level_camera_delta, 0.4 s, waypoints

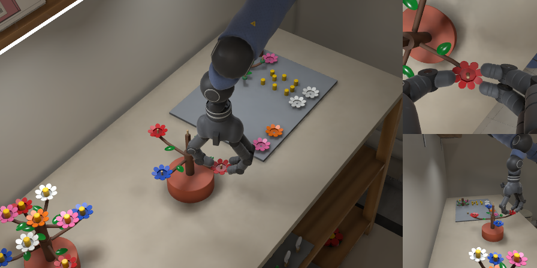R 16 1243 1122, 3 100 -1, 97 -4 -23, 34, tips 0 -32 160, 15 24 162, -15 25 162. Base. Camera 1390, -2 71 70, 100 3 0

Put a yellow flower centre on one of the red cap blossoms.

R496500500500499499522t500494504i500514504m500514505 B500500500
